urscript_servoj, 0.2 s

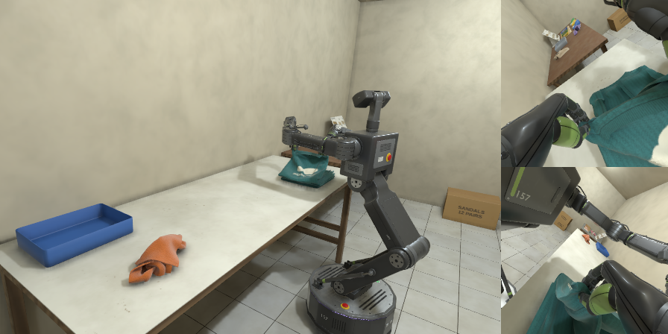R joints 68 53 -59 112 126 -68 -52, 367 -92 999, -7 34 -94, -21 91 35, 1, tips 15 45 122, 20 62 126, 4 61 125, -13 56 122, -28 57 109. L joints 93 14 -82 65 100 -66 -19, 575 -30 1001, -1 3 -100, -37 93 3, 0, tips 15 -46 121, 19 -61 126, 3 -59 125, -13 -54 121, -27 -56 109. Torso joints 373. Base. Camera -804 1565 1438, 73 -63 -27, -64 -76 5
servoj([1.1853, 0.9303, -1.0228, 1.9484, 2.1906, -1.1911, -0.9006]) # right
rq_move(251) # right
set_thumb([0.015, 0.045, 0.122]) # right
set_index([0.020, 0.062, 0.126]) # right
set_middle([0.004, 0.061, 0.125]) # right
set_ring([-0.013, 0.056, 0.122]) # right
set_little([-0.028, 0.057, 0.109]) # right
servoj([1.6306, 0.2513, -1.4277, 1.1401, 1.7398, -1.1507, -0.3284]) # left
rq_move(255) # left
set_thumb([0.015, -0.046, 0.121]) # left
set_index([0.019, -0.061, 0.126]) # left
set_middle([0.003, -0.059, 0.125]) # left
set_ring([-0.013, -0.054, 0.121]) # left
set_little([-0.027, -0.056, 0.109]) # left
set_torso([0.373])
set_base([0.000, 0.000, 0.0000])

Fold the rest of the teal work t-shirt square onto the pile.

servoj([1.1250, 0.9658, -1.0089, 1.9157, 2.2127, -1.2076, -0.9926]) # right
rq_move(255) # right
set_thumb([0.019, 0.068, 0.109]) # right
set_index([0.020, 0.042, 0.118]) # right
set_middle([0.004, 0.054, 0.121]) # right
set_little([-0.027, 0.058, 0.109]) # right
servoj([1.6048, 0.1934, -1.4367, 1.0792, 1.7167, -1.1256, -0.3408]) # left
set_thumb([0.019, -0.068, 0.109]) # left
set_index([0.020, -0.041, 0.118]) # left
set_middle([0.005, -0.051, 0.122]) # left
set_ring([-0.013, -0.055, 0.122]) # left
set_little([-0.027, -0.057, 0.109]) # left
